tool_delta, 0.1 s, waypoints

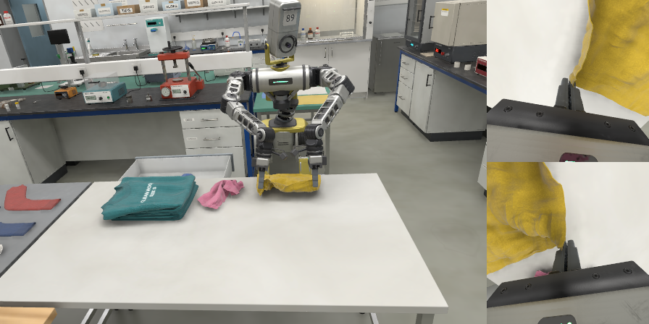R 12 705 1269, -16 95 -25, -9 -27 -96, 2. L 231 704 1247, -2 96 -28, 8 28 96, 2. Base. Camera 1571, -4 42 91, 100 8 0

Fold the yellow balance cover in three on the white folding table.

R500500500500500500503 L500500500501500500498 B500500500
